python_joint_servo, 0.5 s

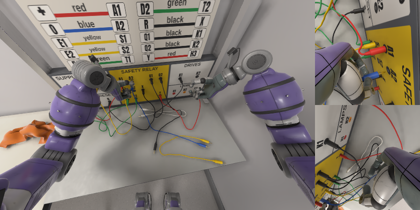R joints 50 39 -14 105 85 -96 125, 469 -134 1046, 4 98 -20, 7 -20 -98, 11, tips 17 29 106, 18 66 108, 6 43 74, -10 40 66. L joints 46 25 -17 118 41 -99 156, 519 117 1006, 59 -71 -39, 7 -44 90, 2, tips 18 -34 107, 19 -56 108, 7 -45 62, -10 -43 55. Torso joints 479. Base. Head 0 52. Camera 137 0 1362, 62 0 -79, 0 -100 0
right.servo_j([0.876, 0.684, -0.237, 1.834, 1.485, -1.676, 2.189])
right.gripper.move(0.011)
right.move_thumb(0.017, 0.029, 0.106)
right.move_index(0.018, 0.066, 0.108)
right.move_middle(0.006, 0.043, 0.074)
right.move_ring(-0.010, 0.040, 0.066)
left.servo_j([0.798, 0.436, -0.295, 2.053, 0.708, -1.732, 2.726])
left.gripper.move(0.002)
left.move_thumb(0.018, -0.034, 0.107)
left.move_index(0.019, -0.056, 0.108)
left.move_middle(0.007, -0.045, 0.062)
left.move_ring(-0.010, -0.043, 0.055)
torso.move(0.479)
base.move(0.000, 0.000, 0.000)
head.move(-0.001, 0.908)

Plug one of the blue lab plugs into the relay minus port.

right.servo_j([0.876, 0.684, -0.238, 1.833, 1.485, -1.676, 2.188])
right.move_thumb(0.017, 0.029, 0.107)
right.move_middle(0.006, 0.044, 0.073)
left.servo_j([0.825, 0.429, -0.297, 2.007, 0.717, -1.730, 2.707])
left.gripper.move(0.000)
left.move_thumb(0.018, -0.045, 0.102)
left.move_index(0.021, -0.045, 0.102)
left.move_middle(0.007, -0.044, 0.063)
left.move_ring(-0.010, -0.043, 0.056)
